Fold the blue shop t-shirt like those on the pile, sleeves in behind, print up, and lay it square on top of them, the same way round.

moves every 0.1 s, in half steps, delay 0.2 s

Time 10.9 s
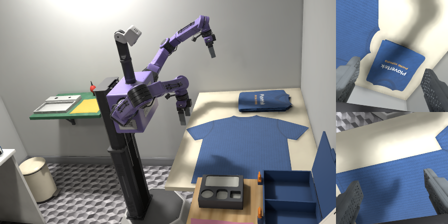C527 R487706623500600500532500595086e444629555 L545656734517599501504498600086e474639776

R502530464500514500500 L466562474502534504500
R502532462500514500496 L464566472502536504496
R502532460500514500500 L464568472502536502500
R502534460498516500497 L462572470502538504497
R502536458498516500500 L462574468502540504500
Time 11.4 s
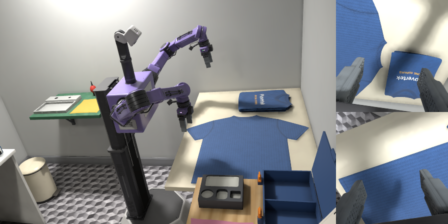C527 R488712615500600501542500591079e441632550 L537670728515599499530497595079e473647781

R502538456500516500497 L460576468504542504497
R502538454500516500500 L460578466504542504500
R502538454500518500496 L458578466504542504496
R502538454498518500500 L458580466502544504500
R502538454500518500496 L456582466502544504496
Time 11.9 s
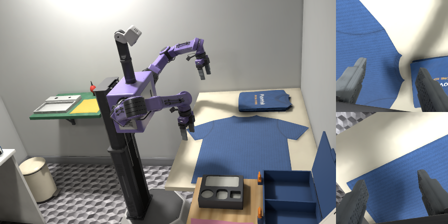C527 R488721605500600500553500585069e437637545 L528687721512599497558495581069e471655784

R502538454500518500500 L456582466502544502500
R504540452500518500497 L456582466502544502497
R502540452498518500500 L458580466502544504500
R502540452498518500497 L458580466504544504496
R502538456500518498500 L458580466504542504500e514514496
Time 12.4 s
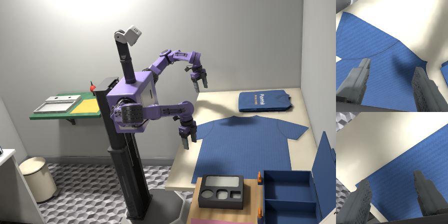C527 R488730594499600501564500577062e434642540 L519706713508600496582495557062e470661786

R502536456500518498496 L458578468504542502497
R502536456500516500500 L460576470502540502500
R502534456498516500497 L462572470502540502497
R502534458498516500500 L462570470502538504500
R502532462500516500500 L464568472502538504500
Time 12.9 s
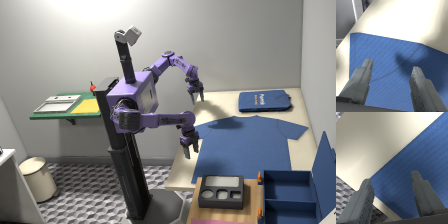C527 R489738584500600501574500567052e430647537 L509724706505600497596496526052e473664785

R504532464500514500500 L466566474502536502500
R502530464500512500495 L468562474502534502495
R502528466500512500500 L468558476502532502500
R502526468500512500500 L470554478502530502500
R502524472500512500500 L474550480500526502500
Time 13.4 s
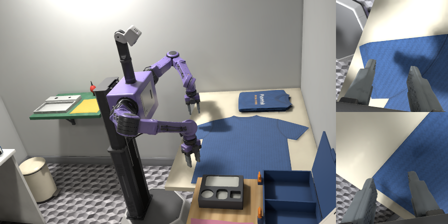C527 R489746575500600500581500558047e428651535 L502739700502600499600498498047e479664780

R500524472498510500497 L476546482500524502497
R500520476500510500500 L478542482500522502500e526514480
R502518478500508500500 L480536484502520500500
L486524490502514500500
R500506494
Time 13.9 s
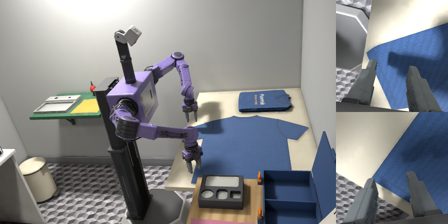C527 R489751569500600500586500551044e426654534 L496750696500600499598500478044e487665775

hold
hold
hold
hold
R502504500 L502504500
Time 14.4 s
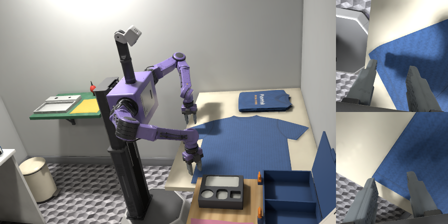C527 R489752568500600500587500550044e426655533 L494752695500600500596500474044e489666773

R502508500 L502510500
R502512500 L500514500
R504512500 L500514500
R504514500 L500514500
R502514500500500498500 L500514500
R502512500 L500514498
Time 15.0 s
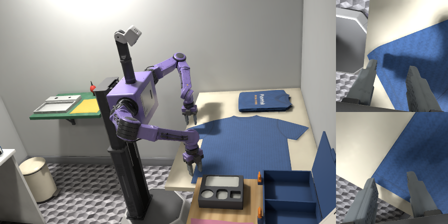C527 R490754568499600500587500550044e427655534 L495754695500600500596500474044e490667772

R502512500 L500512498
R502512500 L500512498
R502514500 L500514500
R502514500 L500514500
R502512500 L502512500498498500500
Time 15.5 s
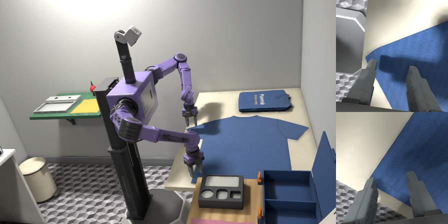C527 R490757568500600500587500550044e429656534 L495757694500600500596500474044e491668771

R502510500 L502510500
R502508498 L500508500
R500506500 L500506500
R500506500 L500504500
L500504500
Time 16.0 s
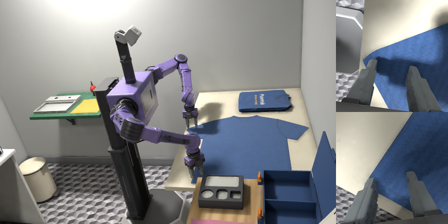C527 R491760568500600500587500550044e430657534 L495760694500600499597500474044e491669771

R500504500 L500506500
R498504500 L500506500
R498506500 L500506500
R500506500 L500504500
R500506500 L500506500
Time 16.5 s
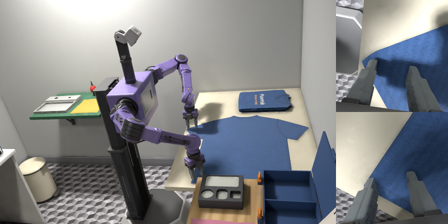C527 R491760568500600500587500550044e431657534 L495761694500600499597500474044e491669770

R500506500
R500506500 L500506500
L500506500
R500504500
R500506500 L500504500
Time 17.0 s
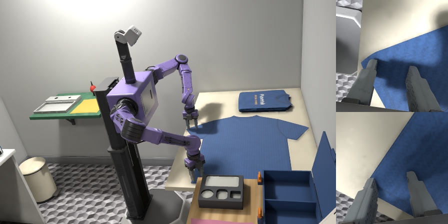C527 R491762568500600500587500550044e431658534 L495762694500600499597500474044e492670770

L498504500
R500504500 L498504500
hold
hold
L500500500
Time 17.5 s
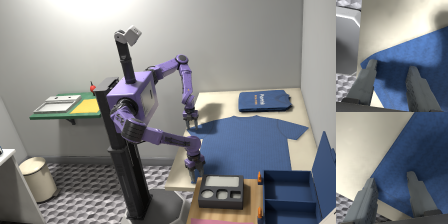C527 R491763568500600500587500550044e432658534 L495763694500600499597500474044e492670769

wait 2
R500502500 L500502500
R500504500 L500504500
R500506500 L500506500
R500506500 L500506500
R500506500
hold
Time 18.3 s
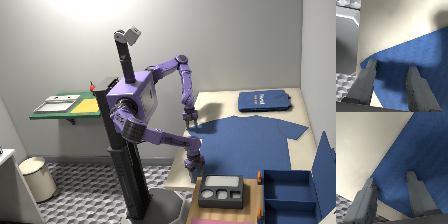C527 R491764568500600500587500550044e432658535 L495764694500600499597500474044e492670769

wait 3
R500506500500500500495 L500504500500500500495
R502506500 L502504500
R502504502500500500495 L504504500500500500496
R504504502 L506504500
R504506502500500500496 L506504498500500500496
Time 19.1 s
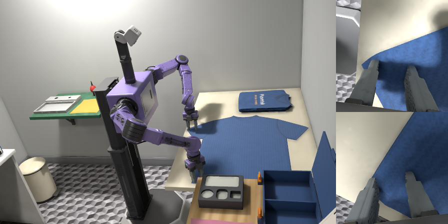C527 R491764568501600500587500550039e433658535 L495764694500600499597500474039e492670769

R506506502 L508504498
R506506502500500500496 L508504498502500500496
R506504504
R506504502500500502496 L508504498500500500496
R506506502 L508506498
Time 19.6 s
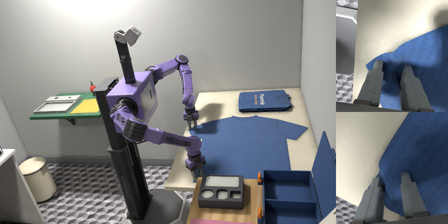C527 R492764568501600499587500550028e434658535 L496764694500600499597500474028e493670769

R506506502500500500496 L508504500500500500495
R506506504 L508504500
R506506504502500500496 L508506500500500500496
R506506504 L508506498500500500500
R506504502500500500496 L508504498500500500496
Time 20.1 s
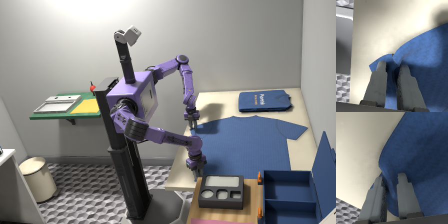C527 R493764569501600499587500550020e435658536 L497764694500600500597500474019e493670768

R506506502500500500500 L508504498
R506506502500500500494 L508504500500500500494
R506506502500500500494 L508506500500500500494
R506506502 L508506500
R506506502 L508504498
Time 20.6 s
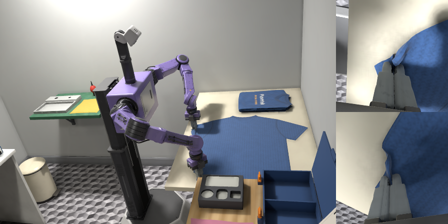C527 R494764570501600500587500550004e436658536 L498764693500600499597500474005e494670768

R506506502 L510504498
hold
L506506500
hold
hold
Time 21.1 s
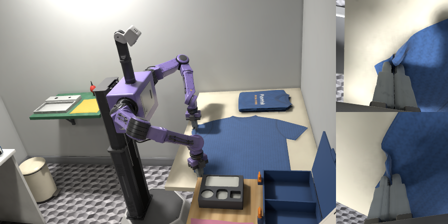C527 R495764570501600499587500550004e437658537 L499764693500600499597500474005e494669767

hold
R502502500502506504500 L502498500502500502500
R504496500502510506500 L502490500
R504490500504516506500 L504478500502500504500
R504486500502520506500 L506468498502500504500
R504480500502524506500 L506462498502500504500
R506478498500524506500 L510458496502500506500
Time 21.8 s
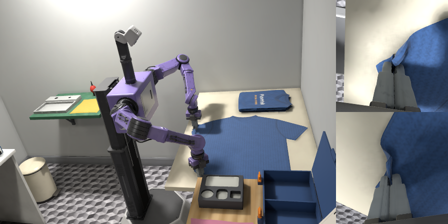C527 R495763570498600500589502545004e438658537 L500762693499600500597501474005e494669767

R512476496500528508500 L514456496502500506500
R514476496500530508500 L522454494502500508500
R518476496500532510500 L526454494502500508500
R520478494500532510500 L530452492502500508500e504482492
R524480494498532510500 L534452490502500508500e508484486
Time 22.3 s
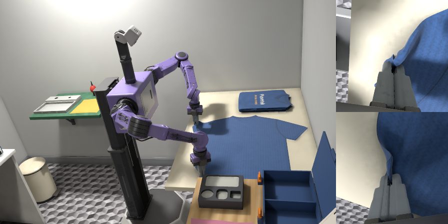C527 R497758570493600502596506526004e439657538 L502753692494600502596506474005e494664767

R526482494498532510500 L540456490502500508500
R530484494498532510500 L544460488502500508500
R530486492498530510500 L546462488502500508500
R528488492498528508500 L546466488502500506500
R526492492498526508500 L544470488502500506500
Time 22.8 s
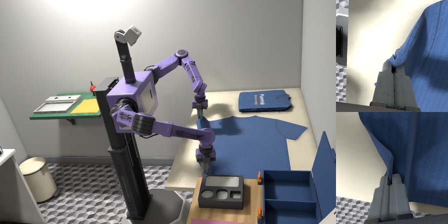C527 R503754568486599504599514501004e443656540 L510742690488599503596512474005e495659764

R524494492496524506500 L542476490
R524496494496522506500 L538480490502500504500
R520498494496518506500 L534486492502500504500
R516500496498516506500 L528488492e510502484
R510500498 L518494496500500502500
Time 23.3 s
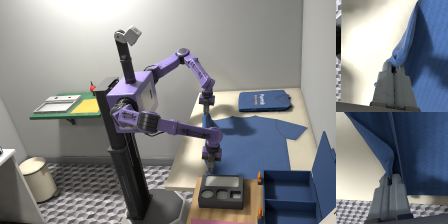C527 R509752566481598505596520481004e449656544 L520736687484599505595517474005e498656759

hold
hold
hold
hold
hold
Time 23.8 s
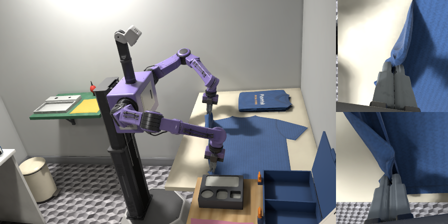C527 R511752566479597506594522474004e451657545 L524734686482598505595519475005e500656756

hold
hold
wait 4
R496500500 B502500500
R492500502 B503500500
R490500502 B505500500
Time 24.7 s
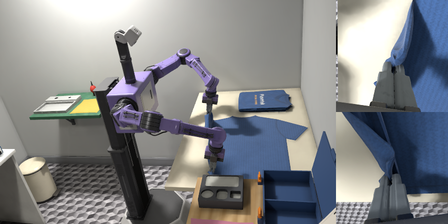C527 R511752566479598506594522474004e451657545 L524735686482598505595519475005e500656756

R488500504 B506500499
R484500504 B508500499
R480500504 L500500498 B510500499
R476500506 B511500500
R474500508 B512500500
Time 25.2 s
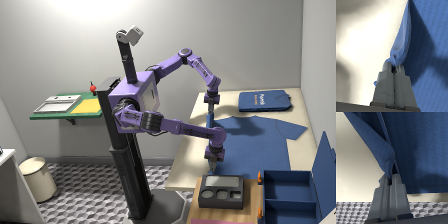C527 R511752566479598506594522474004e452656544 L527734686482598505595519474005e503656756

R472500510 B513500499
R468500508 B514500499
R466500508 B515500499
R464500508 B516500499
R464500510 B517500499
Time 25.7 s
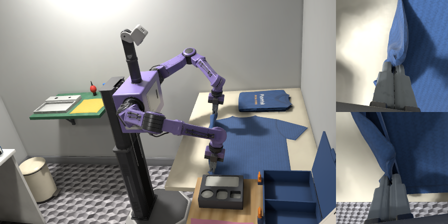C527 R511752566479598506594522474004e454655539 L534735683482598505595519474005e509656753

R464500510 B517500499
R462500512 B517500499
R462498512 B517500499
R462500512 B517500499
R462500510 B517500499
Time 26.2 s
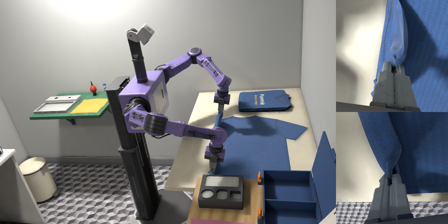C527 R511752566479598506594522473004e457654534 L542735681482598505595519474005e518656751

R464500510500498500500 B516500499
R466500510 B516500499
R466500510 B515500499
R468500510 B515500499
R470500510500500502500 B514500500
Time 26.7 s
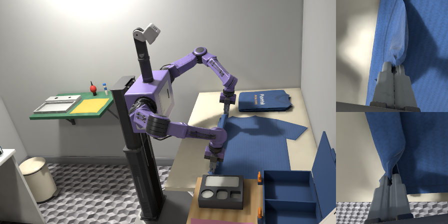C527 R511752566479598506594522474004e459654529 L551735678482598505595519474005e527656748

R474498508 B513500500
R476500508 B511500500
R476500508 B509500499
R478500506 B508500499
R482498504 B507500499
